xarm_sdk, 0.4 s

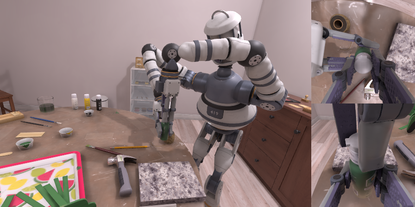R 463 -38 106, 59 69 -42, 76 -66 0, 30. L 457 -46 169, 0 1 -100, 42 91 1, 26. Camera 903 301 413, -70 -63 -33, -69 72 7
right.set_servo_cartesian([463.0, -37.6, 105.6, -179.8, -65.3, 48.9])
right.set_gripper_position(214)
left.set_servo_cartesian([457.2, -45.9, 168.7, 179.6, -0.2, 154.9])
left.set_gripper_position(187)

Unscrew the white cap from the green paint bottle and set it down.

right.set_servo_cartesian([465.3, -39.3, 104.7, -180.2, -65.2, 37.7])
right.set_gripper_position(0)
left.set_servo_cartesian([456.4, -45.3, 168.9, 179.8, 0.0, 208.3])
left.set_gripper_position(3)
